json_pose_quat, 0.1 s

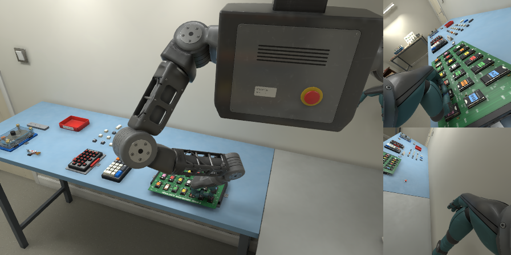R 352 -381 307, 1 0 -100, 64 77 0, 96, tips 15 -12 123, 21 106 124, 4 106 125, -13 107 122. L 41 208 20, 1 0 -100, -10 -99 0, 0, tips 17 -35 105, 20 -54 103, 6 -44 72, -10 -40 64. Base. Camera -721 81 803, 83 19 -52, 23 -97 1
{"right": {"position": [0.352, -0.381, 0.307], "rotation": [0.005, 0.342, 0.940, -0.001], "gripper": 0.096, "thumb": [0.015, -0.012, 0.123], "index": [0.021, 0.106, 0.124], "middle": [0.004, 0.106, 0.125], "ring": [-0.013, 0.107, 0.122]}, "left": {"position": [0.041, 0.208, 0.020], "rotation": [0.001, -0.999, 0.050, -0.003], "gripper": 0.000, "thumb": [0.017, -0.035, 0.105], "index": [0.020, -0.054, 0.103], "middle": [0.006, -0.044, 0.072], "ring": [-0.010, -0.040, 0.064]}, "base": [0.000, 0.000, 0.000]}

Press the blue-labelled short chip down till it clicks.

{"right": {"position": [0.352, -0.382, 0.308]}, "left": {"position": [0.040, 0.209, 0.011], "rotation": [0.001, -0.999, 0.053, 0.001], "thumb": [0.018, -0.044, 0.101], "index": [0.020, -0.047, 0.103], "middle": [0.006, -0.044, 0.069], "ring": [-0.010, -0.040, 0.061]}}
